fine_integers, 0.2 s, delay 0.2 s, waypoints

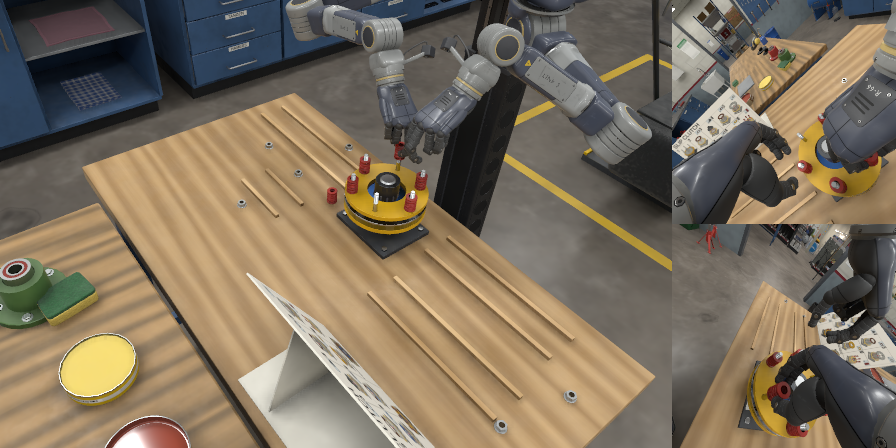R 401 175 176, 0 0 -100, 25 97 0, 18, tips 15 29 124, 24 61 125, 6 63 125, -10 43 55, -22 42 51. L 440 281 244, 0 0 -100, -99 11 0, 33, tips 15 -23 124, 24 -71 125, 7 -71 125, -10 -40 66, -21 -39 59. Base. Camera 1129 872 896, -45 -56 -70, -80 59 4
40104,17464,17621,-3975,-31139,-16,1753,1505,2932,12417,2383,6107,12501,604,6264,12531,-974,4342,5533,-2218,4208,5066,43988,28149,24385,20974,-23347,-28,3307,1493,-2298,12377,2383,-7081,12519,656,-7129,12466,-985,-4016,6587,-2100,-3875,5940,0,0,0

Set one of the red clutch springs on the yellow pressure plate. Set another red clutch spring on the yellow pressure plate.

40053,17445,14120,-3971,-31069,157,244,1635,4253,12076,2282,5531,12328,550,5569,12218,-983,4365,5516,-2156,4122,5129,43985,28162,24381,20979,-23352,-40,3214,1465,-2360,12379,2380,-7088,12517,659,-7135,12463,-989,-4005,6582,-2074,-3880,5950,68,13,2
